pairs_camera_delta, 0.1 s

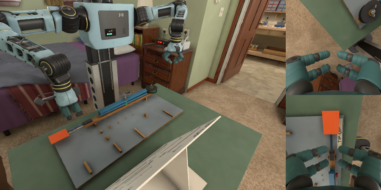R -287 91 577, -2 85 52, -67 -40 63, 20, tips 19 -18 109, 19 18 109, -19 18 109, -19 -18 109. L 185 -196 900, -3 84 54, -100 -1 -4, 13, tips 19 14 109, 19 -14 109, -19 -15 109, -19 15 109. Base. Camera 1274, 3 -84 -54

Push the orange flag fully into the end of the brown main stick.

R: position x=-17 y=-51 z=-27 rotation rx=+0.3 ry=-0.1 rz=+0.1 grip=+1 index index_x=+0 index_y=+0 index_z=+0 middle middle_x=+0 middle_y=+0 middle_z=+0 ring ring_x=+0 ring_y=+0 ring_z=+0 | L: position x=+0 y=+0 z=+0 rotation rx=+0.0 ry=+0.0 rz=+0.1 grip=+1 thumb thumb_x=+0 thumb_y=-1 thumb_z=+0 index index_x=+0 index_y=+0 index_z=+0 middle middle_x=+0 middle_y=+0 middle_z=+0 ring ring_x=+0 ring_y=+0 ring_z=+0 | base forward=+0 left=+0 turn_left=+0.0
